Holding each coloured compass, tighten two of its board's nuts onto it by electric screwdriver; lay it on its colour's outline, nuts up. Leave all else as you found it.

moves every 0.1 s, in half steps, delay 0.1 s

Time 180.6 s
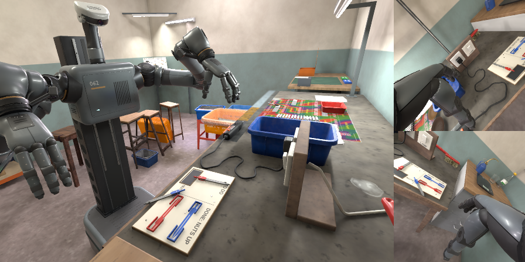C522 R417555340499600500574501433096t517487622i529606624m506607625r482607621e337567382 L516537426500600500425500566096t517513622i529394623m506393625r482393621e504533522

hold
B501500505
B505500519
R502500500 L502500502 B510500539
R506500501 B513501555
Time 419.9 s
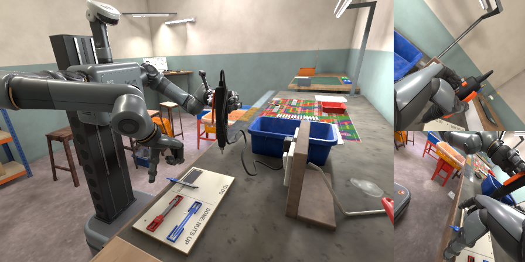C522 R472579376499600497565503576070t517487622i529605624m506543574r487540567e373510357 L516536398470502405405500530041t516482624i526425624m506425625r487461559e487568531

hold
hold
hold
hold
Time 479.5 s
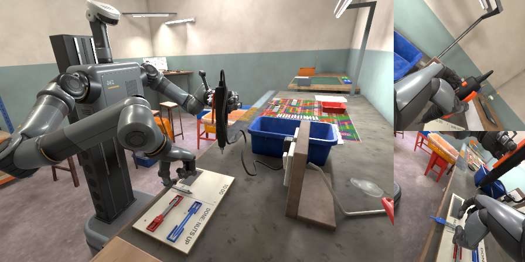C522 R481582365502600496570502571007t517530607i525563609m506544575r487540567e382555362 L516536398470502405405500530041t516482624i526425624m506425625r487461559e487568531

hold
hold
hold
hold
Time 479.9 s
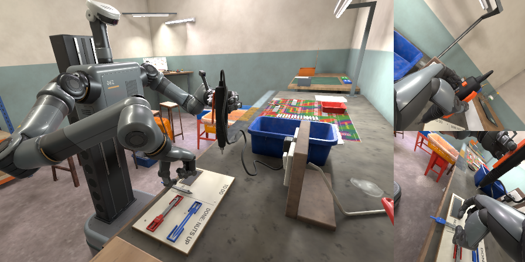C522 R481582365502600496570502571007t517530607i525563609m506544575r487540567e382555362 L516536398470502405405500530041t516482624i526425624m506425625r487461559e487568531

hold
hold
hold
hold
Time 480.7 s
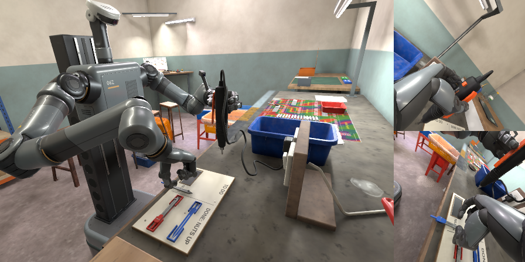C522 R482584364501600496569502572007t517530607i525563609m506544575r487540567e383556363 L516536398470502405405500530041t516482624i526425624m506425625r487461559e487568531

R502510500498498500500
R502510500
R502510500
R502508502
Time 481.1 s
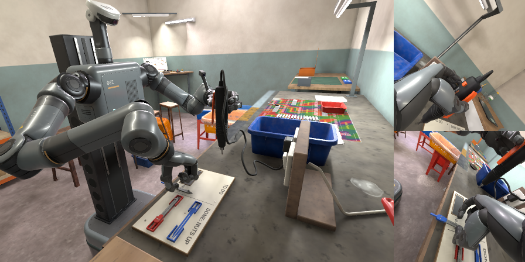C522 R483586364501600495569502573007t517530607i525563609m506544575r487540567e383556363 L516536398470502405405500530041t516482624i526425624m506425625r487461559e487568531

R500508502
hold
R498504500
R500504500
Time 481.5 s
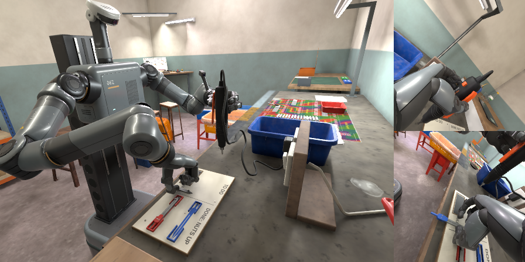C522 R483587364502600495569502573007t517530607i525563609m506544575r487540567e383557363 L516536398470502405405500530041t516482624i526425624m506425625r487461559e487568531

R500504500
R500502500
R498504500
R498504502
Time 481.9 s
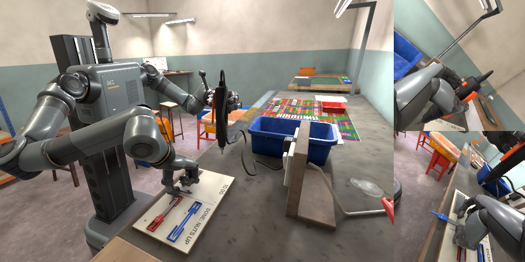C522 R483588364502600496569502573007t517530607i525563608m506544575r487540567e383557363 L516536398470502405405500530041t516482624i526425624m506425625r487461559e487568531

R500498500
R500498500i500500501
hold
hold
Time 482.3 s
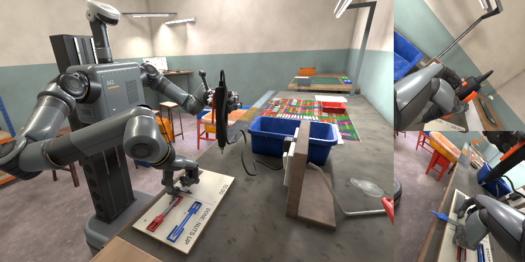C522 R483588364502600496569502573007t517530607i525563609m506544575r487540567e383557363 L516536398470502405405500530041t516482624i526425624m506425625r487461559e487568531

hold
hold
Ri500501500
hold
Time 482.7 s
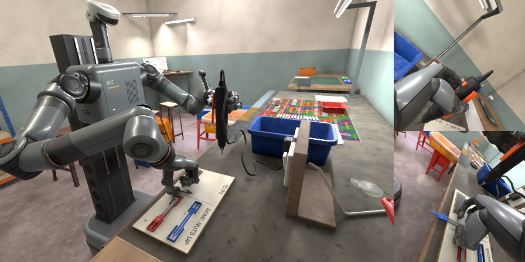C522 R483588364501600496569502573007t517530607i525563609m506544575r487540567e383557363 L516536398470502405405500530041t516482624i526425624m506425625r487461559e487568531

hold
hold
hold
hold
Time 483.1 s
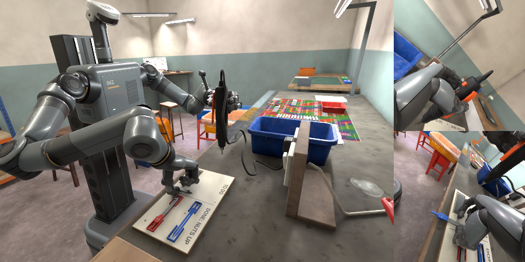C522 R483588364501600496569502573007t517530607i525563609m506544575r487540567e383557363 L516536398470502405405500530041t516482624i526425624m506425625r487461559e487568531

hold
hold
hold
hold
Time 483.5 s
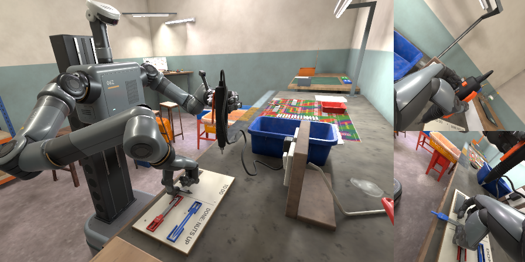C522 R483588364501600496569502573007t517530607i525563609m506544575r487540567e383557363 L516536398470502405405500530041t516482624i526425624m506425625r487461559e487568531

hold
hold
hold
hold
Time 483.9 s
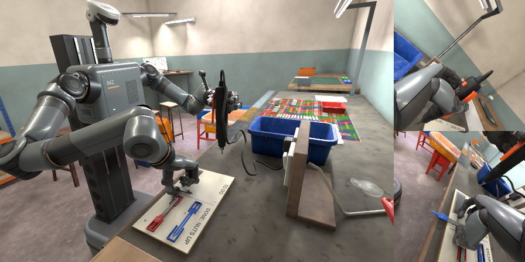C522 R483588364501600496569502573007t517530607i525563609m506544575r487540567e383557363 L516536398470502405405500530041t516482624i526425624m506425625r487461559e487568531

hold
Ri500500501
hold
hold
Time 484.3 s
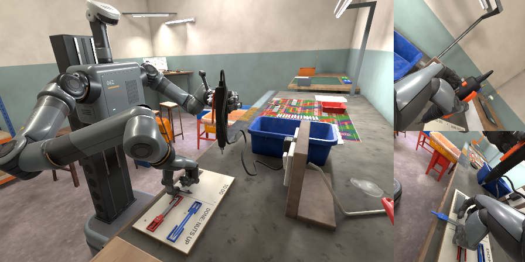C522 R483588364502600496569502573007t517530607i525563609m506544575r487540567e383557363 L516536398470502405405500530041t516482624i526425624m506425625r487461559e487568531

hold
Ri500501500
hold
hold
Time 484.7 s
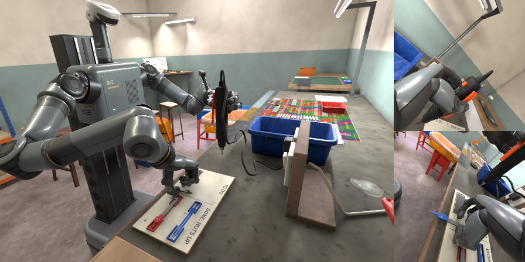C522 R483588364502600496569502573007t517530607i525563609m506544575r487540567e383557363 L516536398470502405405500530041t516482624i526425624m506425625r487461559e487568531

R498500502
hold
hold
hold
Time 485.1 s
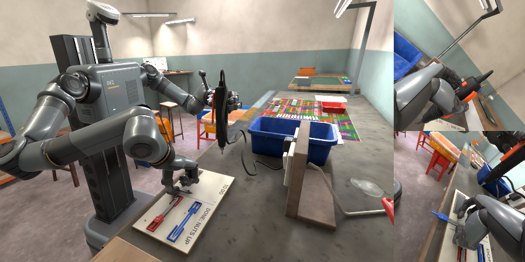C522 R483588364502600496569502573007t517530607i525563609m506544575r487540567e383557363 L516536398470502405405500530041t516482624i526425624m506425625r487461559e487568531

hold
hold
hold
hold
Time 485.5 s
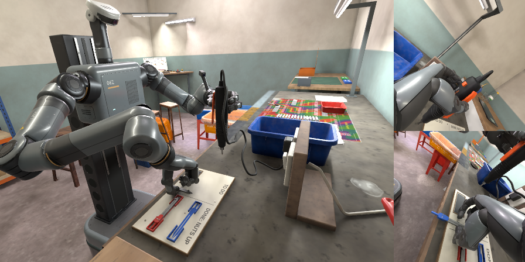C522 R483588364502600496569502573007t517530607i525563609m506544575r487540567e383557363 L516536398470502405405500530041t516482624i526425624m506425625r487461559e487568531

hold
hold
hold
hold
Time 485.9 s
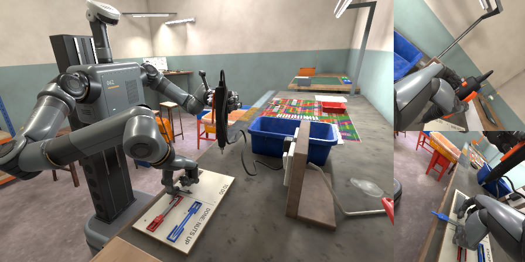C522 R483588364502600496569502573007t517530607i525563609m506544575r487540567e383557363 L516536398470502405405500530041t516482624i526425624m506425625r487461559e487568531

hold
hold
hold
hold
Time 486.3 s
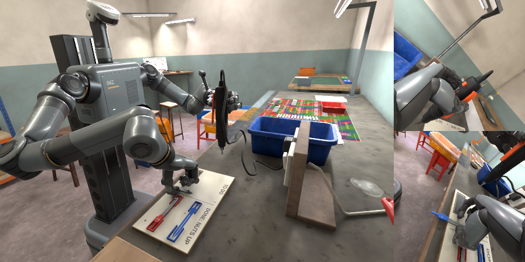C522 R483588364502600496569502573007t517530607i525563609m506544575r487540567e383557363 L516536398470502405405500530041t516482624i526425624m506425625r487461559e487568531

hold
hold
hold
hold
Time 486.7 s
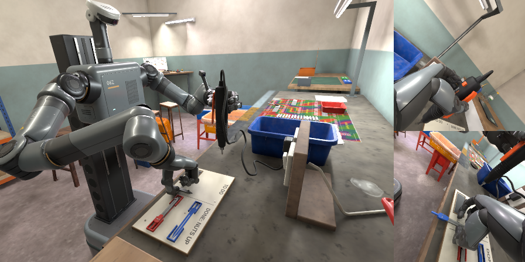C522 R483588364502600496569502573007t517530607i525563609m506544575r487540567e383557363 L516536398470502405405500530041t516482624i526425624m506425625r487461559e487568531

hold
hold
Ri500501500
hold
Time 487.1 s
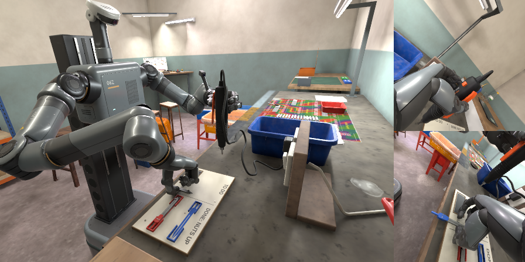C522 R483588364502600496569502573007t517530607i525563609m506544575r487540567e383557363 L516536398470502405405500530041t516482624i526425624m506425625r487461559e487568531

Rt500504500i500496500
hold
R500498500t500504500i500495500
Ri500495500
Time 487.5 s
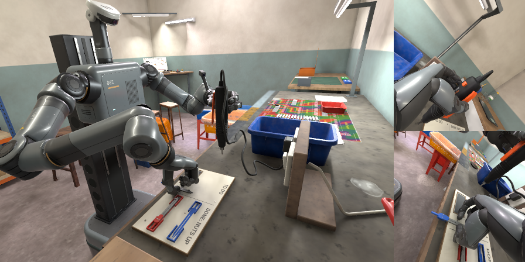C522 R483588364501600496569502573001t517533607i525559609m506544575r487540567e383557363 L516536398470502405405500530041t516482624i526425624m506425625r487461559e487568531

Rt500497500i500495500
R498498502i500495500
Ri500495500
Rt500502500i500499499
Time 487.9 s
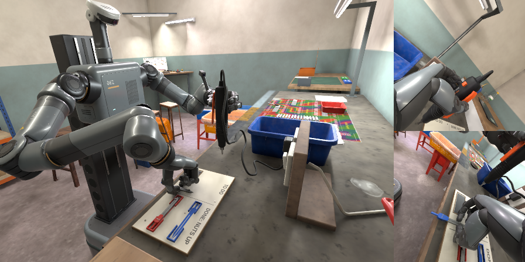C522 R483588364501600495569502573001t517531607i524553609m506544575r487540567e383557363 L516536398470502405405500530041t516482624i526425624m506425625r487461559e487568531

Rt500506499i500498498m500500498r500500498
Rt500504500i500498500m500500499r500499500
Rt500501500i500499500
Rt501504498i500497498r500500499
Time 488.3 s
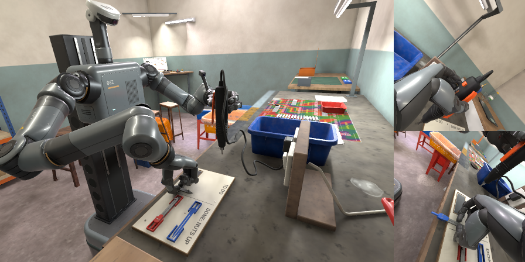C522 R483588364502600495569502573000t517533608i524553609m506544574r487540566e383557363 L516536398470502405405500530041t516482624i526425624m506425625r487461559e487568531

Rt501507497i500494496m500500497r500500497
R500500500
Rt501508497i499492496m500500497r500500497
Rm500500497r500500497
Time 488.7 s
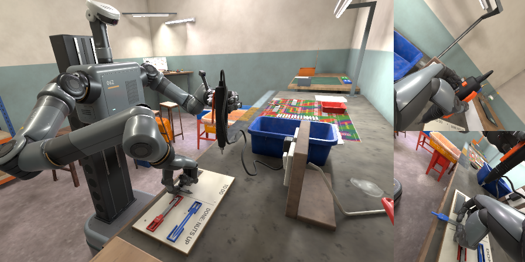C522 R483588364501600495569502573000t517533608i524553609m506544571r487540564e383557363 L516536398470502405405500530041t516482624i526425624m506425625r487461559e487568531

Rm500500497r500500497
Rm500500497r500500497
hold
Rm500500497r500501498
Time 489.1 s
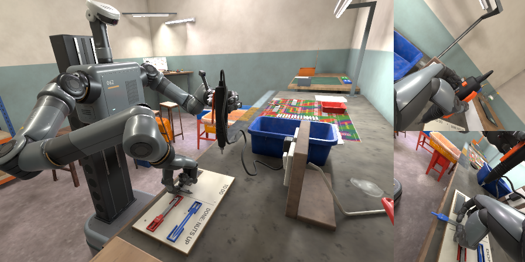C522 R483588364502600495569502573000t517533608i524552609m506544567r487540559e383557363 L516536398470502405405500530041t516482624i526425624m506425625r487461559e487568531

hold
hold
Rm500501498r500501499
hold
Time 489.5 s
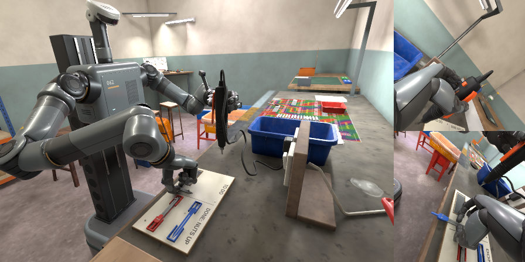C522 R483588364502600495569502573000t517533608i524552609m506544565r487541558e383557363 L516536398470502405405500530041t516482624i526425624m506425625r487461559e487568531

hold
Rr500501499
hold
hold
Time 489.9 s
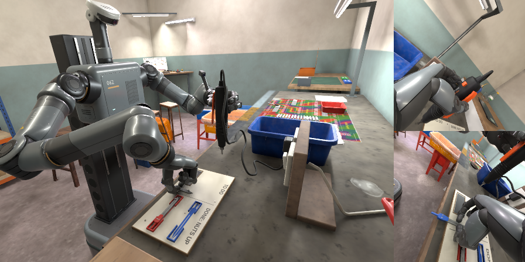C522 R483588364501600495569502573000t517533608i524552609m506545564r487542557e383557363 L516536398470502405405500530041t516482624i526425624m506425625r487461559e487568531

hold
hold
hold
hold
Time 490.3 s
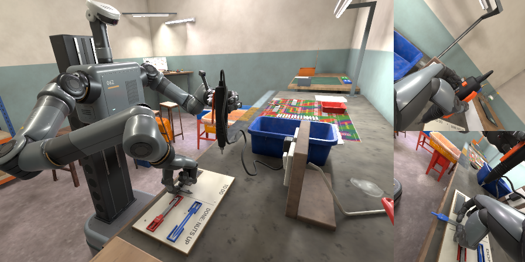C522 R483588364501600495569502573000t517533608i524552609m506545564r486542557e383557363 L516536398470502405405500530041t516482624i526425624m506425625r487461559e487568531

hold
hold
hold
hold
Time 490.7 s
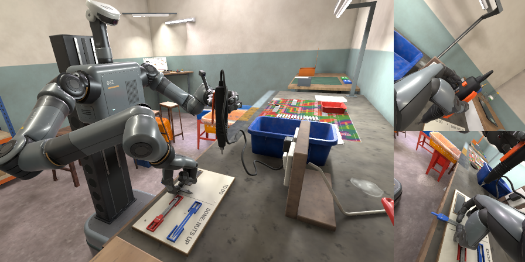C522 R483588364501600495569502573000t517533608i524552609m506545564r486542557e383557363 L516536398470502405405500530041t516482624i526425624m506425625r487461559e487568531

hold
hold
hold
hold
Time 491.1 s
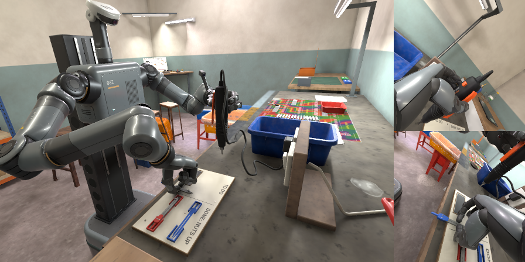C522 R483588364501600495569502573000t517533608i524552609m506545564r486542557e383557363 L516536398470502405405500530041t516482624i526425624m506425625r487461559e487568531

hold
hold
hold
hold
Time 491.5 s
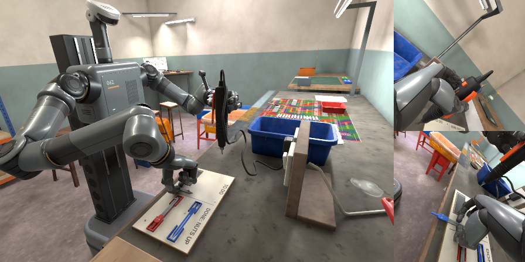C522 R483588364501600495569502573000t517533608i524552609m506545564r486542557e383557363 L516536398470502405405500530041t516482624i526425624m506425625r487461559e487568531

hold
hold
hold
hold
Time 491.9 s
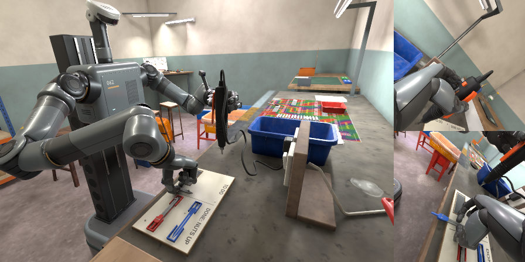C522 R483588364501600495569502573000t517533608i524552609m506545564r486542557e383557363 L516536398470502405405500530041t516482624i526425624m506425625r487461559e487568531

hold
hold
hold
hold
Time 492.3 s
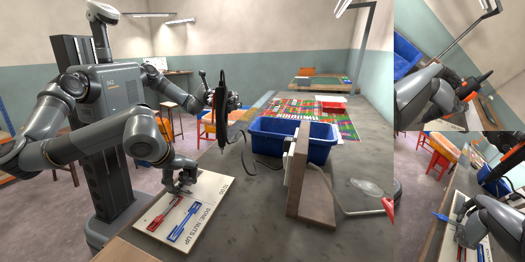C522 R483588364501600495569502573000t517533608i524552609m506545564r486542557e383557363 L516536398470502405405500530041t516482624i526425624m506425625r487461559e487568531

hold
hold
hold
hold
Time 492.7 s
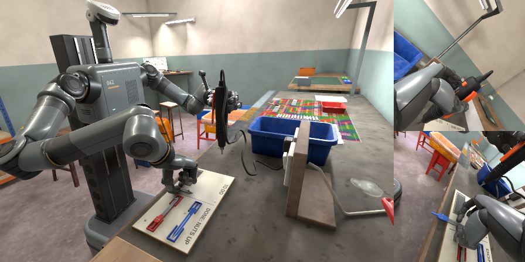C522 R483588364501600495569502573000t517533608i524552609m506545564r486542557e383557363 L516536398470502405405500530041t516482624i526425624m506425625r487461559e487568531

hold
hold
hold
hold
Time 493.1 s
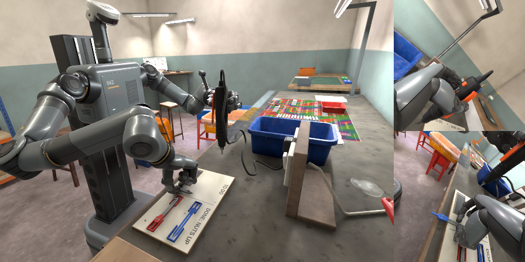C522 R483588364501600495569502573000t517533608i524552609m506545564r486542557e383557363 L516536398470502405405500530041t516482624i526425624m506425625r487461559e487568531

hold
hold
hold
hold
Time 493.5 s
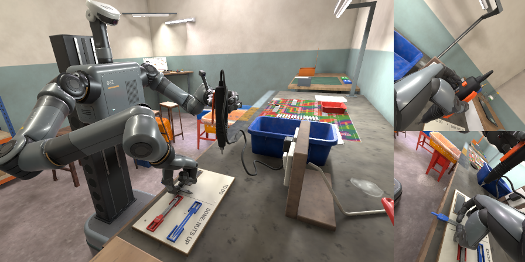C522 R483588364501600495569502573000t517533608i524552609m506545564r486542557e383557363 L516536398470502405405500530041t516482624i526425624m506425625r487461559e487568531

Ri499492494
hold
hold
hold
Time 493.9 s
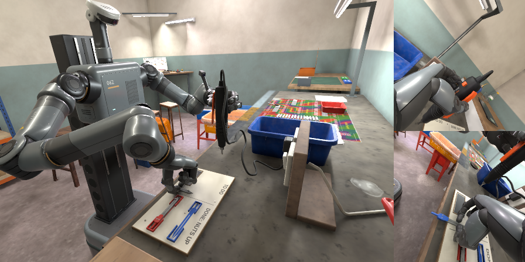C522 R483588364501600495569502573000t517533608i524552609m506545564r486542557e383557363 L516536398470502405405500530041t516482624i526425624m506425625r487461559e487568531

hold
hold
hold
hold
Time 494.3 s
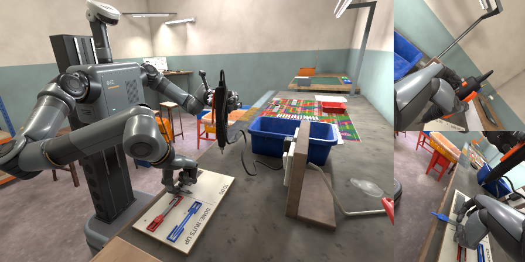C522 R483588364501600495569502573000t517533608i524552609m506545564r486542557e383557363 L516536398470502405405500530041t516482624i526425624m506425625r487461559e487568531

hold
hold
hold
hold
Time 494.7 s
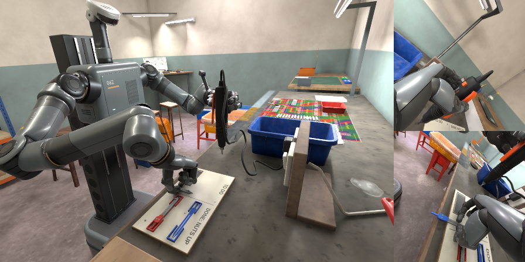C522 R483588364501600495569502573000t517533608i524552609m506545564r486542557e383557363 L516536398470502405405500530041t516482624i526425624m506425625r487461559e487568531

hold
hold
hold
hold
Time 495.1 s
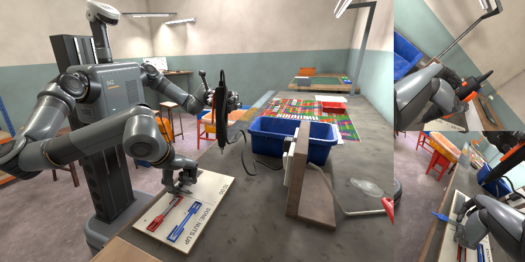C522 R483588364501600495569502573000t517533608i524552609m506545564r486542557e383557363 L516536398470502405405500530041t516482624i526425624m506425625r487461559e487568531

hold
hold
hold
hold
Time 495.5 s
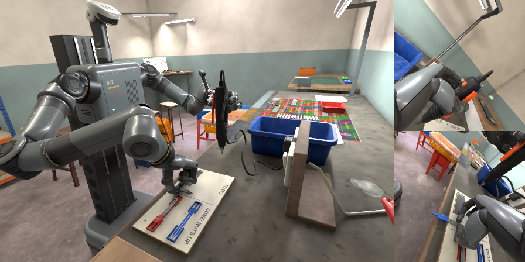C522 R483588364501600495569502573000t517533608i524552609m506545564r486542557e383557363 L516536398470502405405500530041t516482624i526425624m506425625r487461559e487568531

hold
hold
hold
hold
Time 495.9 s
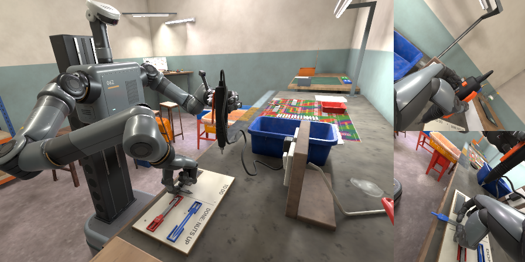C522 R483588364501600495569502573000t517533608i524552609m506545564r486542557e383557363 L516536398470502405405500530041t516482624i526425624m506425625r487461559e487568531

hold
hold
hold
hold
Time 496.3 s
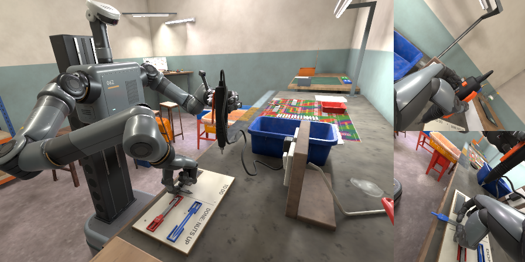C522 R483588364501600495569502573000t517533608i524552609m506545564r486542557e383557363 L516536398470502405405500530041t516482624i526425624m506425625r487461559e487568531

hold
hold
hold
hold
